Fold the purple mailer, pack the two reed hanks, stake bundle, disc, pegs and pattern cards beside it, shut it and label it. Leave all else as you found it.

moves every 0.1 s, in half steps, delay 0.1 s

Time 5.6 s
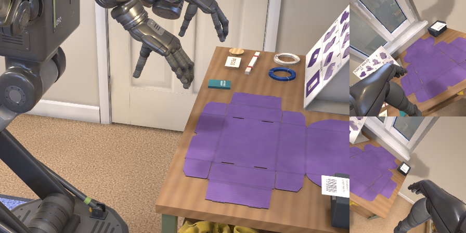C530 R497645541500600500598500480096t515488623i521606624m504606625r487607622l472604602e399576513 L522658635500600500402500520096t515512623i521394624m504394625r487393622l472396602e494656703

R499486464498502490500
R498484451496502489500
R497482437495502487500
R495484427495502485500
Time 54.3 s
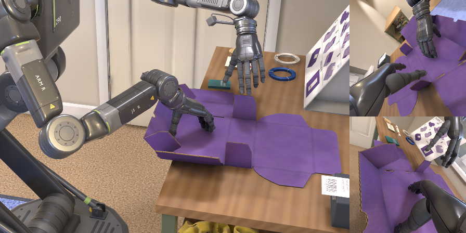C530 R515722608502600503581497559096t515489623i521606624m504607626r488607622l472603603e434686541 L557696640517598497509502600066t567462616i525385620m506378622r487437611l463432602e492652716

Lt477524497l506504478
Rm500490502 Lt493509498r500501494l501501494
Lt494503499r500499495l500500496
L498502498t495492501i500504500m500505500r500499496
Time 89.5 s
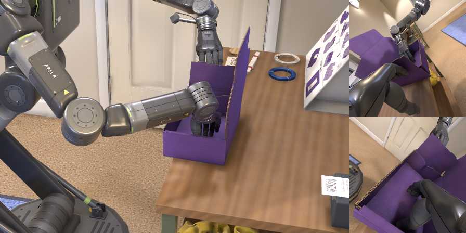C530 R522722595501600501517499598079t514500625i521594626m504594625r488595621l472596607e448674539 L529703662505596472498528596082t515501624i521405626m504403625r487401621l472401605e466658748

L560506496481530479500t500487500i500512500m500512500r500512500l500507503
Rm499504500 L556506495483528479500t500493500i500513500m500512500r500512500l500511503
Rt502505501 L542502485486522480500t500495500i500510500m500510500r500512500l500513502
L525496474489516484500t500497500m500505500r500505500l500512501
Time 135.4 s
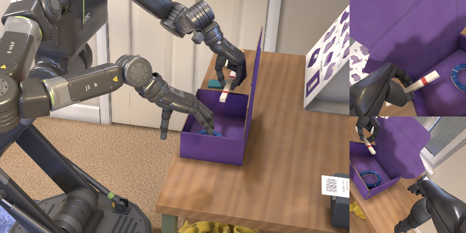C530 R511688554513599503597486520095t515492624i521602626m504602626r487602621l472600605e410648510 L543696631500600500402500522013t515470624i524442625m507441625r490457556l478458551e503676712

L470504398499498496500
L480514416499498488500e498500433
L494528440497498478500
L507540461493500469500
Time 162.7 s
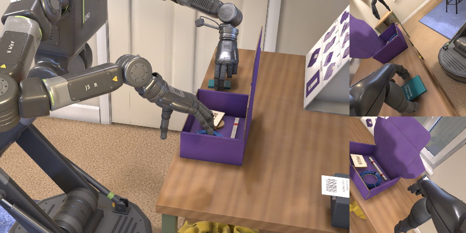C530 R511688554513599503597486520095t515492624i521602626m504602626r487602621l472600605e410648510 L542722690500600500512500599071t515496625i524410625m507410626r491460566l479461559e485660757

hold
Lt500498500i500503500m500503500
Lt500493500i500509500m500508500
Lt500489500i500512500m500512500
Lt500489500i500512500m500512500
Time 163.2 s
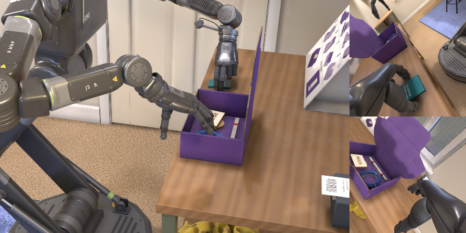C530 R511688554513599503597486520095t515492624i521602626m504602626r487602621l472600605e410648510 L542722690500600499512501599067t515495625i524414625m507413625r491460566l479461559e484661757

Lt500489500i500511500m500511500
Lt500490500i500505500m500505500
Lt500501500i499500500m500501500
L498502499t500497499i499501499m500501499
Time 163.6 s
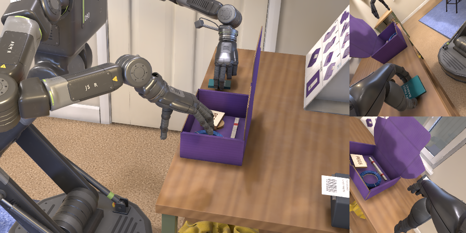C530 R511688554513599503597486520095t515492624i521602626m504602626r487602621l472600605e410648510 L542722690500600500512500599047t515487625i524425626m507425625r491460566l479461559e484661757

Lt501492499i499504499m500503499r499500498l500500498
Lt501488499i500506499m500505499r500500497l501500497
L498496499
L498478499t500487499i500507500m500506499r500500497l501499497
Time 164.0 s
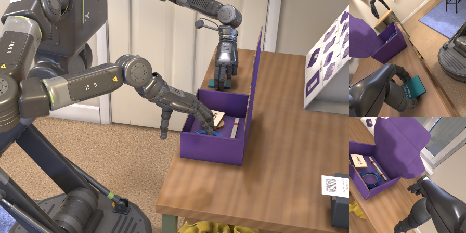C530 R511688554513599503597486520095t515492624i521602626m504602626r487602621l472600605e410648510 L542722690500600500512500599046t515487624i524426625m507426625r490460563l479461557e484661757

L497452497r500500497
L497424495i499507499l500500498
L495406487r500500497l500500498
L492402467
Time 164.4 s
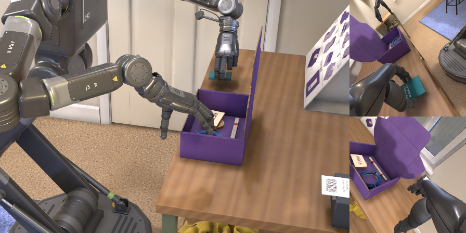C530 R511688554513599503597486520095t515492624i521602626m504602626r487602621l472600605e410648510 L542712689500600500512500599046t515487625i524426626m507426625r491460560l479460555e485658758

L488412447r500499497l500499498
L486440425500498500500
L487466409500494500500e545514454
L485486395500490502500t501488499r499499499l500499498e548522443
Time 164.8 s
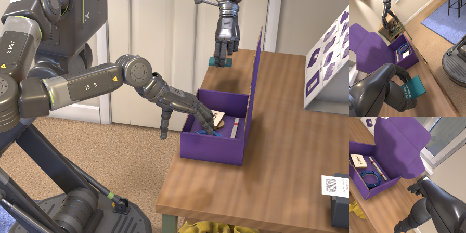C530 R511688554513599503597486520095t515492624i521602626m504602626r487602621l472600605e410647510 L540697678500600500511500599046t515487625i524426625m507426625r491459557l479459552e489655756

L486496388500490500500
L485500386500490500500
L486500388500490500500m499506499r500498499
L486498388500488498500
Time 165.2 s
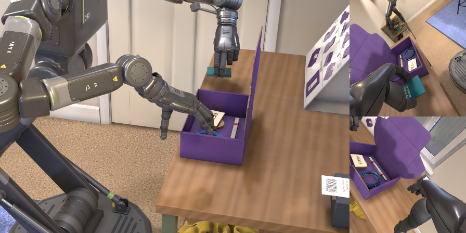C530 R511688554513599503597486520095t515492624i521602626m504602626r487602621l472600605e410648510 L538696656500600500504500600046t515487625i524426625m507426625r490458556l478458551e498659745

L486500388500488498500
L487502392500490498500
L486512398500490500500
L486536417
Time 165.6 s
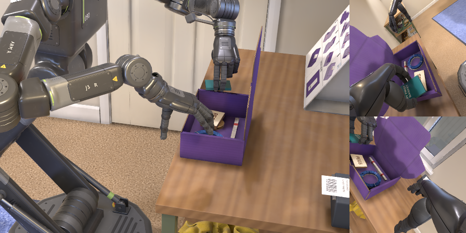C530 R511688554513599503597486520095t515492624i521602626m504602626r487602621l472600605e410648510 L536696634500600500496500600046t515487625i524426625m506426626r490457556l478458551e505664729

L488562439498496499500
L492576467
L494574485
L495560495
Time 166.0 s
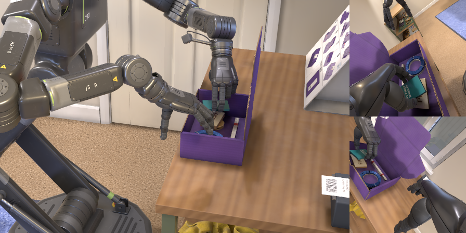C530 R511688554513599503597486520095t515492624i521602626m504602626r487602621l472600605e410648510 L535708623500600500494500600046t515487625i524426625m506426626r490457556l478458551e506670719

L496542499
L498522500
hold
hold
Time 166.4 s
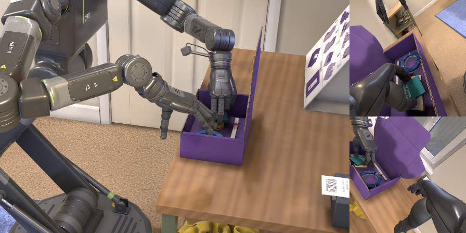C530 R511688554513599503597486520095t515492624i521602626m504602626r487602621l472600605e410648510 L534716623500600499494501600046t515487625i524427625m506426625r490457556l478458551e503674718

L498498500t501491499i500504499m500504499
L498492500t500497500i500502500m500501500
L498470499t500501500i500499500m500499500
L496442499t500501500i500499500m500499500
L497416503t500502500i500498500m500498500
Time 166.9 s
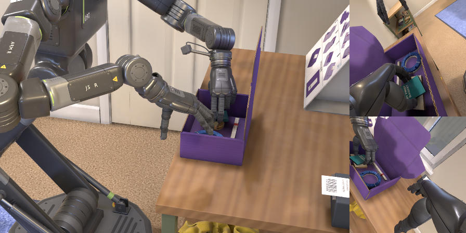C530 R511688554513599503597486520095t515492624i521602626m504602626r487602621l472600605e410648510 L535714623500600499494501600047t515488625i524426626m506426626r490457556l478458551e504673718

L499406513500498500500t500502500i500497500m500498500e526458506
L503424538500486500500t500505500i500493500m500493500r500501501l500501501
L505450567498472499500t500506500i500490500m500490500r500501502
L507474589495464497500t500503500r500502506l500501504
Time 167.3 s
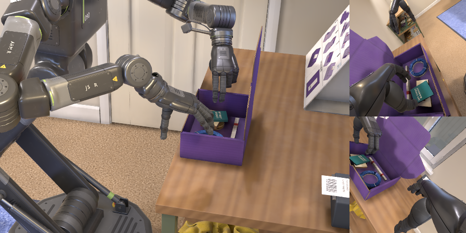C530 R511688554513599503597486520095t515492624i521602626m504602626r487602621l472600605e410647510 L535697626501600499490501599054t515491625i524422625m506422626r490457556l478458551e507666722

L509484599493462497500r500501504l501503505
L510488602493460497500t500499500r500501507l501502506
L510488604495460497500t500499500r500501505
L510486602495460497500r500501503l500499503
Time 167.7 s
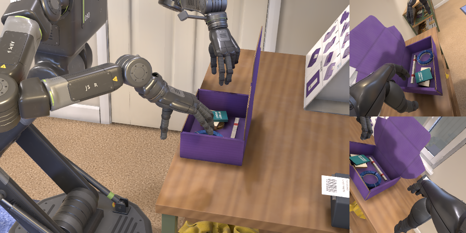C530 R511688554513599503597486520095t515492624i521602626m504602626r487602621l472600605e410647510 L537693646503600495464506593065t515494625i524414625m506414626r490459562l479461556e498664741

L510486602495460497500r500500502l500500502
L510488602495460497500r500500501
L510488602495460497500
L510488602495460497500
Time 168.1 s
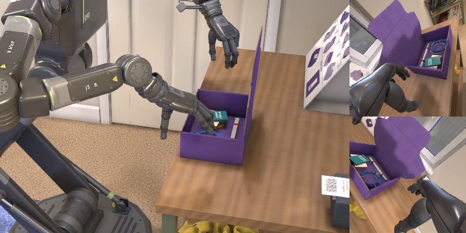C530 R511688554513599503597486520095t515492624i521602626m504602626r487602621l472600605e410647510 L540690667507599493440510579064t515493625i524414625m506414626r490460566l479461559e485656758

L510486596495462497500
L505492563498474499500
L499496523
L498500500
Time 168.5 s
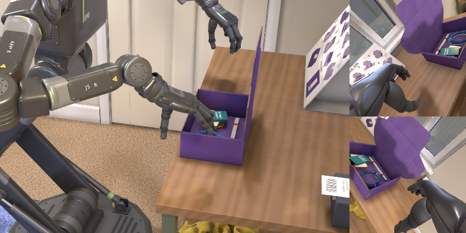C530 R511688554514599503597486520095t515492624i521602626m504602626r487602621l472600605e410647510 L543688685511599491423514562064t515493625i524414625m506414626r490460566l479461559e474644770

hold
hold
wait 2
L496502501
hold
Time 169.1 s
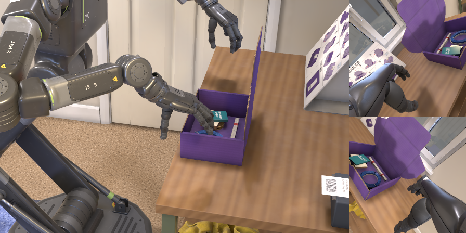C530 R511688554513599503597486520095t515492624i521602626m504602626r487602621l472600605e410648510 L543688685511599492422514561064t515493625i524414625m506414626r490460566l479461559e474644770

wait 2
Li500499500
Lt500504500i499494501m500496500r500500503l501500501
Lt500511500i498490501m499490500r499499525l501502514
Lt500516499i498484499m498484500r496473551l499490538
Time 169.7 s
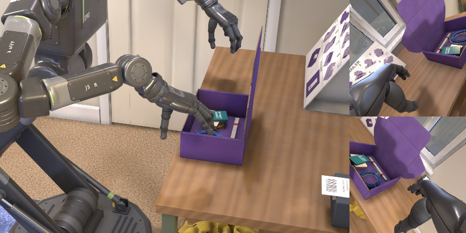C530 R511688554513599503597486520095t515492624i521602626m504602626r487602621l472600605e410647510 L543688685511599492422513562069t515495625i523410626m506412626r490460568l479462560e474644770

Lt500515498i498486498m498484499r497445551l493458547
Lr498441529l492438529
Lr500458505l494449506
Lr501481498l499475495
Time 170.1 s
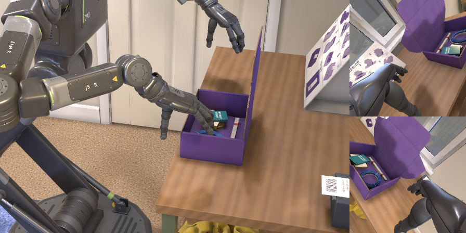C530 R511688554513599503597486520095t515492624i521602626m504602626r487602621l472600605e410647510 L543688685511599492422513562096t515512623i521395625m504395625r487406624l472414609e474644770

Lr500491499l500490495
Ll500494497
Lr500499500
R499494502t500505501i500499500m500497500r500496500l500497502 L497500495500504498500t500492502i500504501m500504501r500504500l500505502
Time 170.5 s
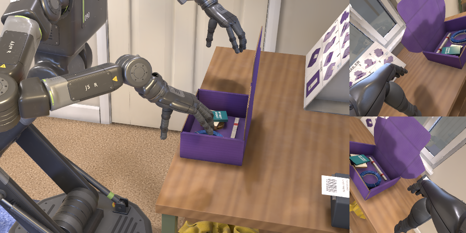C530 R511688554513599503597486520095t515492624i521602626m504602626r487602621l472600605e410647510 L543688685511599492422514562096t515512623i521396625m504394625r487393622l472398604e474644770

R509468519501498494500t500510501i500494500m500492500r500491500l500492504 L495500479498516499500t500486502i500509501m500510501r500509500l501509504
R521440536504496489500t500513500i500490500m500489500r500488500l500490504 L492502465496530499500t500484501i500511500m500513500r500511500
R527424545503494487500t500510500i500490500m500489500r500488500l500492503 L491502455496536499500t500489500m500511500r500511500l500505502
R528422547503494487500t500509500i500490500m500488500r500488500l500490501 L491502453495538497500t500491499i500508499m500511499r500511500l500508502
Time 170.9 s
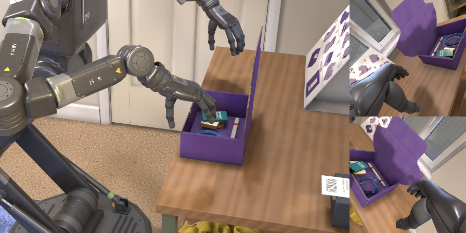C530 R515680559518598504596482522075t515503625i521593626m504593626r488592621l472591609e413650511 L542688681510599488432515571076t515497625i521407626m504405625r487403622l473406607e475645769

R528422547503494487500t500511500i500490500m500488500r500488500l500494500 L491502453495538497500t500489500i500511500m500512500r500511500l500513502
R528422547505494486500t500510500i500490500m500489500r500495500l500496500 L491504455496538499500t500487500i500513500m500512500r500511500l500514501
R528422547505496486500i500491500m500495500r500495500l500496500 L491502455496540499500i500512500m500512500r500511500l500506500
R530424546504496489500t500502500i500496500m500497500 L491502455496538499500t501498500i500501500m499500500r500507500l500502500
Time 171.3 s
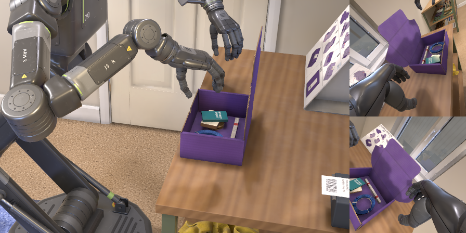C530 R521664569526596507593473525050t515515625i521581626m504579626r488580621l473583609e426655514 L541689671507598483453518586050t515485625i521420625m504419625r487417622l473420609e480651765

R532430550502500489500t500502499i500498499m500498499 L491502455495538497500t501494499i500503500m500501500r500506500l500502500
R540440554502504489500t500512498i500494499m500495499 L491502455495538497500t500498500i500503500m500503500
R547454559500512490500t500502500i500497500m500499500 L491504455496538499500t500499500i500503500m500503500
R556464565498520492500t500498500i500501500m500501500 L491502453496538499500t500495499i500505499m500504499e544526451
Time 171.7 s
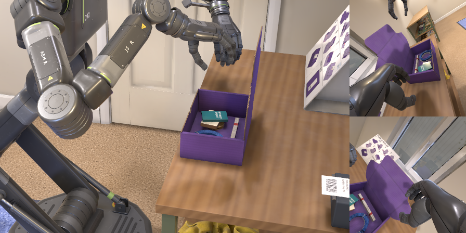C530 R529650580533594508591466524038t515522624i521575625m504575625r488578622l473580609e443657519 L540690662503598479478522595041t515480624i521424625m504424625r487424622l472423609e486656758

R559470568498524492500i500503500 L491502455495538497500t500499500i500501500m500501500
R562470570498526492500 L491502455495538497500t500501500m500501500
R561470568496526493500 L491506453496538499500
R559472568497524495500 L490516451498534499500
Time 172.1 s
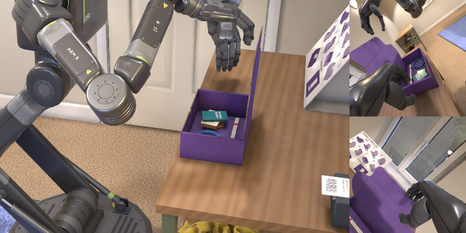C530 R543644594538592500592462509045t515517624i521577625m504577625r488578622l473580609e466656533 L538690653498597475504525597039t515479624i521426625m504425625r487425622l472423609e493661749

R559472568497524495500 L489540445498522499500
R554474563498522492500 L488556447
R532484540499514494500 L488542466500502500500
R509494512
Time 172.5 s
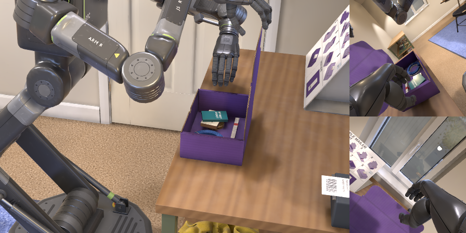C530 R555639607541591492591459495045t515517624i521577625m504577625r488578622l473580609e483650550 L536699643495597474517526595040t515480624i521426625m504425625r487425622l472423609e498667739

R497498497 L497500497
hold
L498500499
hold
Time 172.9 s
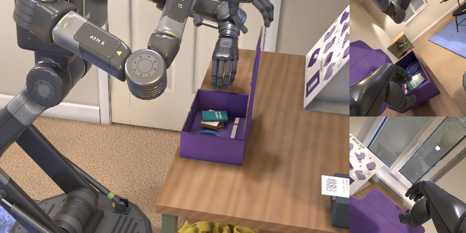C530 R555638607541591492591458494045t515517624i521577625m504577625r488578622l473580609e485649553 L536699642495597474518526595040t515480624i521426625m504425625r487425622l472423609e498668737

hold
R500500498
hold
hold
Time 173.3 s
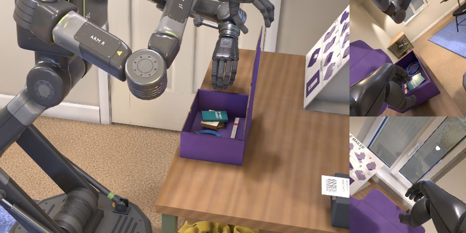C530 R556638607541591492591458494045t515517624i521577625m504577625r488578622l473580609e485649553 L536699642495597474517526595040t515480624i521426625m504425625r487425622l472423609e498668737

hold
R498518499t500503500i500497500m500497500r500497500l500497500 L498516499t500497500i500503500m500503500r500504500l500504500
R500536498t500505500i500495500m500496500r500495500l500496500 L497534497t500496500i500505500m500505500r500506500l500505500
R501550498m500496500r500495500l500496500e487524497 L497546495t500496500i500505500r500506500l500505500
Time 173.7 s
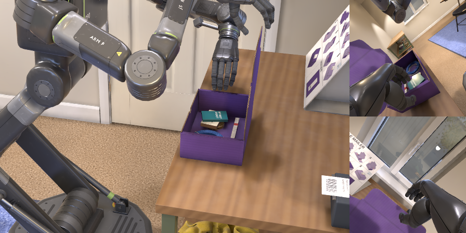C530 R556641607541591492591458494042t515518624i521576625m504575625r488576622l473578609e484650553 L536701642495597474518526595037t515479624i521427625m504427625r487427622l472425609e498668737

R503550495t500504500i500496500m500496500r500495500l500496500 L498542492t500496500i500505500m500505500r500506500l500505500
R501546496t500503500i500496500m500496500r500495500l500496500 L499534494t500497500i500505500m500505500r500506500l500505500
R500544498t500503500i500496500m500496500r500495500l500496500 L497526497t500497500i500505500r500506499l500505500
R500528498t500503500i500496500m500496500r500495500l500495500 L498514499t500496500i500505500m500505500r500506499l500505500
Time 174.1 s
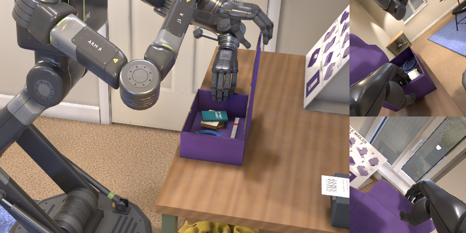C530 R557650607541591492591458494032t515523624i521570625m504570625r488570622l473573609e481655551 L536709641495597474517526595026t515475624i521434625m504433625r487434622l472431609e496671736

R500514498t499503500i500496500m500496500r500495500l500495500 Li500505500m500505500r500506500l500505500
R498504499t499503500i500496500m500496500r500495500l500495500 Lt500496500i500505500m500505500l500505500
Rt500504500i500496500m500496500r500495500l500495500 Lt500496500i500505500m500505500r500505500l500505500
Rt500504500i500496500m500496500r500495500l500495500 Lt500496500i500506500m500505500r500501500l500505500
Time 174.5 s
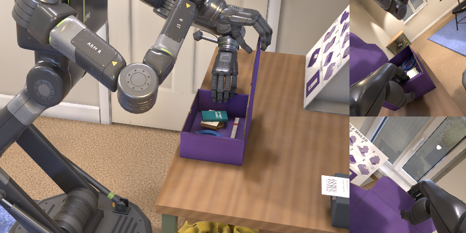C530 R557653607541591492591458494024t515526624i521565625m504565625r488564622l473567609e480658551 L536711641495597474517526595016t515471624i521440626m504439625r487440622l472437609e496672735

Rt500504500i500496500m500496500r500495500l500495500 Lt500496500i500506500m500505500l501500500
Rt500504500i500496500m500496500r500495500l500495500 Lt499496500i500506500m500505500
Rt500504500i500495500m500496500r500495500l500495500 Lt499495500i500502500m500505500
Rt500504500i500495500m500496500r500495500l500495500 Lt500494498i500505498m500502499r500502499l500501500
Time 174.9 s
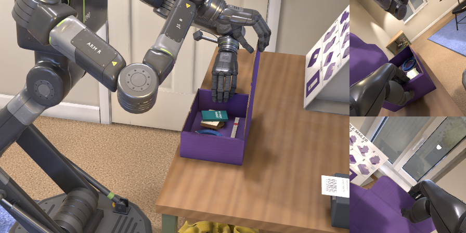C530 R557653607541591492591458494014t515531624i521560625m504560625r488557622l473561609e480658551 L536710641495597474518526595008t515467625i521445626m504444626r487441622l473438609e496672735

Rt500504500i500495500m500496500r500495500l500495500 Lt502481493i499512495m500504497r500503499l500501500
Rt500504500i500495500m500496500r500496500l500495500 Lt504469486i499518492m501508495r501504498
Rt500504500i500495500m500495500 Lt504467484i498519491m501509495r501504499l500502500
Rt500504500i500495500m500495500 Li497520490m501510495
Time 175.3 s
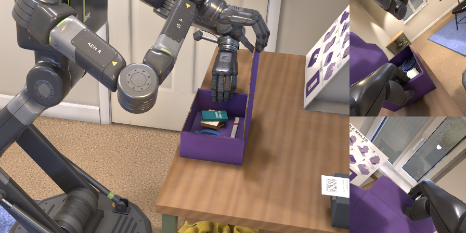C530 R557653607541591492591458494005t515535624i521555626m504555625r488552622l473555610e480658551 L537711641495597474517526595004t516465624i524446626m504445625r488443621l473439609e496672735

Rt500501500i500498500m499500500r500498500l500498500 Lr500503499
Rt501514495i500492496m500499498r500497500l500497500 Li493520490r500504499l500502499
Rt503527488i499485493m500496497r500498500 Ll501502499
Rt504535482i499482491m501493496
